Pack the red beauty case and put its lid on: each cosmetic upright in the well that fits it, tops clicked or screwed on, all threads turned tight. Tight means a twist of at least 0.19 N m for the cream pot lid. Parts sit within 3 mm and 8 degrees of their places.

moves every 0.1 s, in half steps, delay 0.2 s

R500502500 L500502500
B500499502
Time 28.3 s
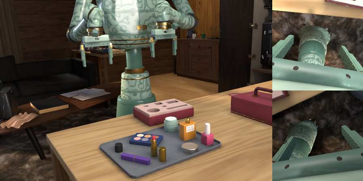C514 R452537549500600501408500462110e417504608 L530534582500600500408500461110e573496638

B500496508
B499492517
B499488525
B499485533
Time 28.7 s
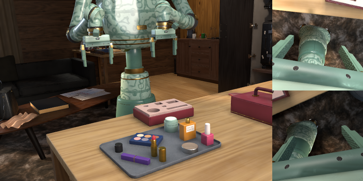C514 R453537548500600501408500460110e416504607 L530534582500600500409500459110e573496638

B499481540
B499477548
B499474555
B499471561
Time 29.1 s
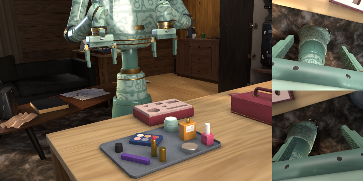C514 R458537542500600501413500450110e416504598 L532534584500600500414500450110e568496644

L500504500 B499469567
B499467570
B499465574
B499463578
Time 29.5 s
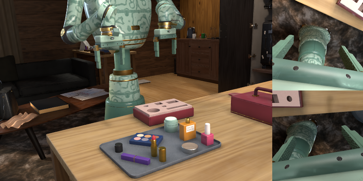C514 R470537533500600501424500434110e417504580 L533534588500600500425500434110e558496654

B499462580
B500462580
B500461582
B499462582
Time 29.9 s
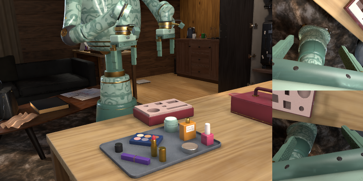C514 R485537525499600501442500418110e423504558 L534534594500600500443500418110e543496663

B499463579
B499464576
B499465575
B499466571
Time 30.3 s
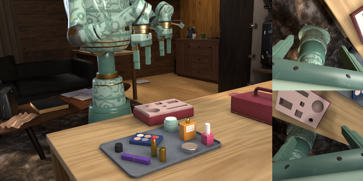C514 R504537521499600501464500407110e435504538 L534534600500600500465500406110e526496669

B499469565
B499472560
B499475554
B499478547
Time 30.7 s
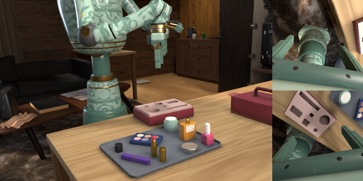C514 R520537520499600501485500401110e449504523 L532534604500600500485500401110e509496670

B499480540
B499484532
B500489525
B500493516
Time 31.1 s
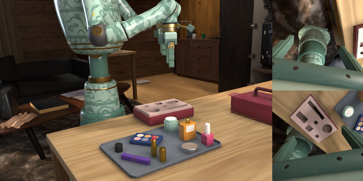C514 R530537522499600500498500400110e461504514 L531534607500600500499500400110e498496669

B499496508
hold
hold
hold
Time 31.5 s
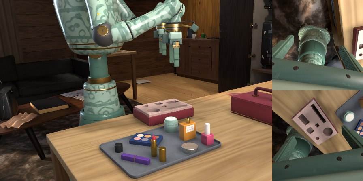C514 R533537523499600500503500400110e465504512 L531534608500600500503500400110e494496668

hold
hold
R502504496499498499500
R505506488493492498500
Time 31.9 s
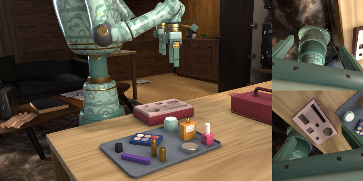C514 R533537523499600500502500400110e465504512 L531534608500600500503500400110e494496668

R510508478489486496500
R515508468483478493500
R518508457478472493500
R523506448471464494500
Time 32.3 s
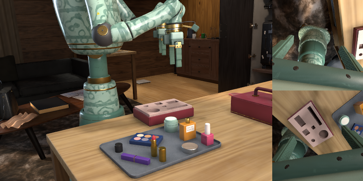C514 R535538520502600495510494401110e465504511 L531534608500600500503500400110e494496668

R529504439465458494500e504494486
R535500431459450496500e501494489
R541494426453444499500e502492485
R547486424445438501500e501492483
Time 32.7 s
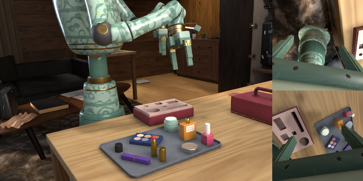C514 R541539508511596474538471412110e465503509 L531534608500600500503500400110e494496668

R553480424439432506500e500492482
R558470427433426511500e498490480
R563460436425422515500e498490480
R567452446418420522500e498490480
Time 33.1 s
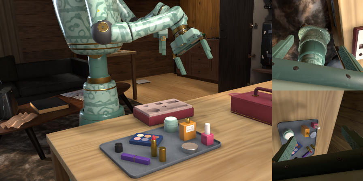C514 R552535491529579446573445459110e466501506 L531534608500600500503500400110e494496668

R570448462410418528500e498490480
R573446480403418532500e498490480
R574448499396418536500e497488479
R570456521390420539500e497488479
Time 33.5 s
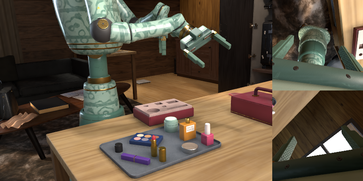C514 R567525481557547432582462542110e466499502 L530534608500600500503500400110e494496668

R564468542384420541500e496486477
R554486561381422541500e496486477
R545502572379422538500e497484476
R536514580385422530500e500482473
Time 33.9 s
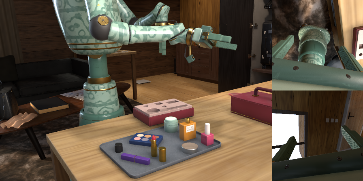C514 R582516487586517451539541582110e466497498 L531534608500600500503500400110e494496668

R528520580397424522500e506476471
R515528572405426520500e511472467
R502540560411428520500e514468464
R486554544415430522500e514464461
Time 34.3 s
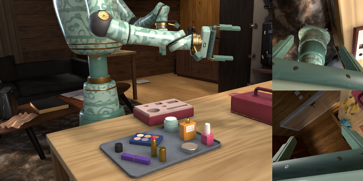C514 R589519504599512495490595528110e466494494 L531534608500600500503500400110e494496668

R472564525418432522500e514462461
R459576505421432525500e514462464
R447576485425434527500e513462467
R435576466429438528500e511462467
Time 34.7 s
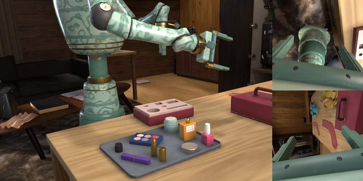C514 R585531512588536531479588456110e469488488 L530534608500600500503500400110e494496668

R431572449434442531500e510464469
R426566434438446533500e509466474
R424554423444448533500e507466478
R423544419451452532500e506470479
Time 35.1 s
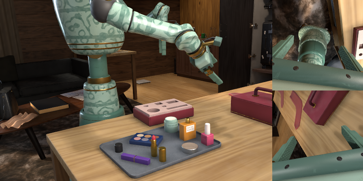C514 R571547504560571537496549413110e471482482 L530534608500600500503500400110e494496668

R426532416456458531500e504472480
R432522416460464530500e503474482
R436512418466468530500e504474483
R442506428471472528500e504478486
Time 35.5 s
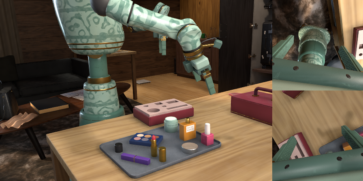C514 R554555486530592523521517404110e472476478 L531534608500600500503500400110e494496668

R450500435474476525500e501480489
R457498445479480521500e502484490
R467496457485486516500
R477498467489490512500
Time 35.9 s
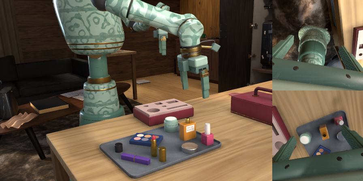C514 R542555471508599507539504408110e473472476 L531534608500600500503500400110e494496668

R486500481494494508500
R493500493496498504500
hold
hold
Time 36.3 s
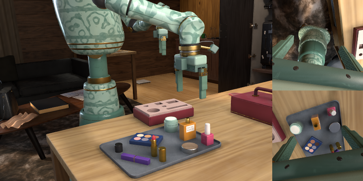C514 R538555464500600500545500411110e473470475 L531534608500600500503500400110e494496668

hold
hold
hold
R500504500
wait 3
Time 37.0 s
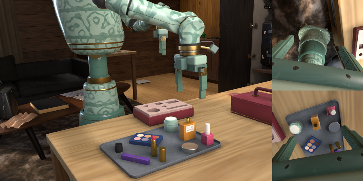C514 R538555465500600500545500411110e473470475 L531534608500600500503500400110e494496668

L500504500
Re498500494 L500510500e518492511
R500500500e495502491 L500516500e526492517
Re494502487 L500522503e526498517
Re495502486 L500524500e525504516
Re494504484 L500530500e525508513
